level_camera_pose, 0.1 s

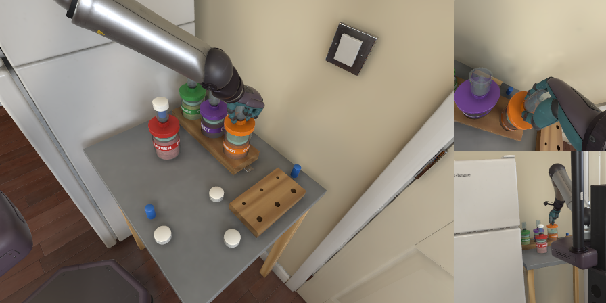R 68 461 546, -4 99 10, 82 -3 57, 22, tips 15 28 124, 24 64 125, 6 66 125, -10 42 56, -22 42 51. Camera 630, 5 74 67, 100 -7 0
R517615387496599510582497557022t500500500i500500500m500500500r500500500l500500500

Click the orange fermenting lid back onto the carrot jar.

R517618386496599512582496557007t503532487i498484494m500483493l501499501
